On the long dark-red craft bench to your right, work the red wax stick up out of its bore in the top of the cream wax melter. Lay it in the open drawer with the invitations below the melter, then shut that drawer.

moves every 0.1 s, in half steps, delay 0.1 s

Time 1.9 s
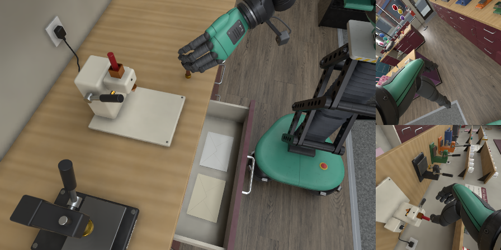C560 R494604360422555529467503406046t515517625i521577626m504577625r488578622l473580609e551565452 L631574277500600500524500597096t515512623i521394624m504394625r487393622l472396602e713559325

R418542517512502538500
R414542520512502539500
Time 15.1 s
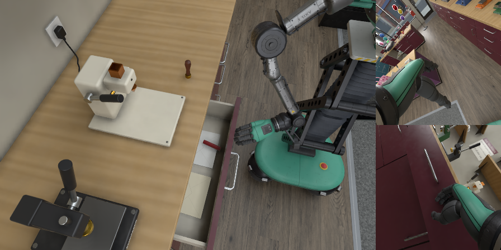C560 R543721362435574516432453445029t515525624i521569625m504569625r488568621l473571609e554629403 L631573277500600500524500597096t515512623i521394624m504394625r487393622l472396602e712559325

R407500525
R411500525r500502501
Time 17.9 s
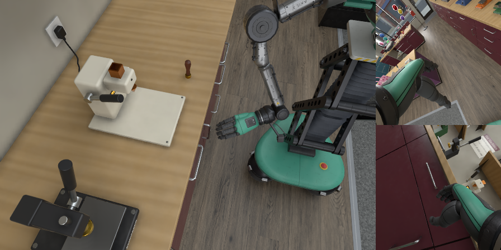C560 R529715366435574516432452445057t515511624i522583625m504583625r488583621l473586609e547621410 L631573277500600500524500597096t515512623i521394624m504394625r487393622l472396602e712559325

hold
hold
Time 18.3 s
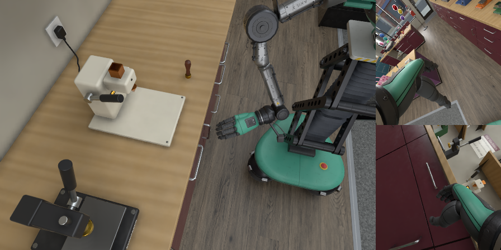C560 R529715366435574516432453445057t515511624i522583625m504583625r488583621l473586609e547621410 L631573277500600500524500597096t515512623i521394624m504394625r487393622l472396602e712559325

done
